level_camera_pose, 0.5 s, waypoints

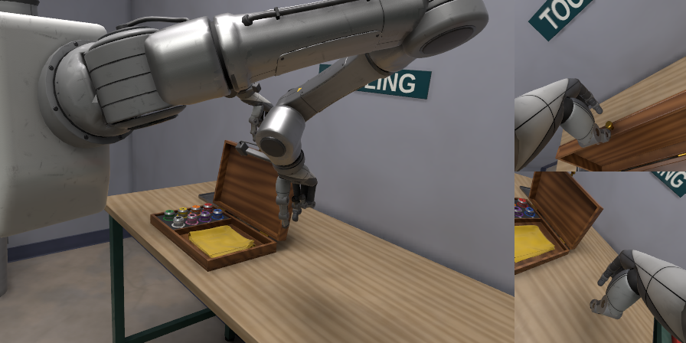R 96 331 857, 0 100 0, 55 0 84, 18, tips 15 27 134, 17 75 135, 7 47 80, -11 43 71. L 30 227 1285, 2 100 2, -70 3 -71, 20, tips 14 -25 134, 16 -76 135, 7 -47 80, -11 -44 72. Base. Camera 534, 2 26 97, 100 -7 0
R524583464500600500555500584018t500500500i500500500m500500500r500500500 L508557571502600502430503429020t500500500i500500500m500500500r500500500 B500500500

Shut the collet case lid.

R524583465500600500555500584018 L507556571502600503430503429020m500500499
